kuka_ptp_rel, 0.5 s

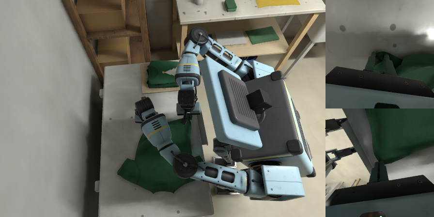R joints 149 31 -102 122 -63 82 -4, 374 -102 891, -15 -2 -99, 99 0 -15, 3. L joints 126 -6 -82 54 87 -97 148, 591 -60 865, 0 0 -100, -100 4 0, 23. Torso joints 286. Base. Camera 467 416 1940, 4 -47 -88, -100 -4 -3

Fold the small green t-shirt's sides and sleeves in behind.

R: GRIP(3.8)
L: PTP_REL {A1 -0.15, A2 0.78, A3 0.18, A4 2.26, A5 0.02, A6 -0.25, A7 1.49}
L: GRIP(10.0)
